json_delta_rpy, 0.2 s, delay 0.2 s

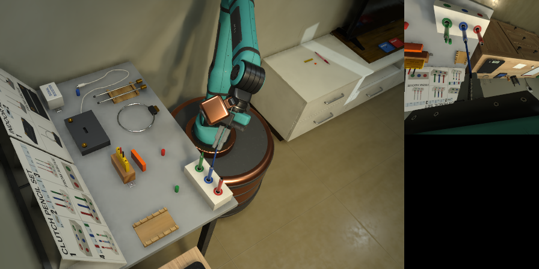R 356 393 254, 53 35 -78, -54 84 0, 4. Camera 827 902 1152, -39 -49 -78, -86 49 12

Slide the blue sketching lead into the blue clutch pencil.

{"arm": {"position": {"x": 0.0, "y": 0.1, "z": -15.1}, "grip": 0.00}}
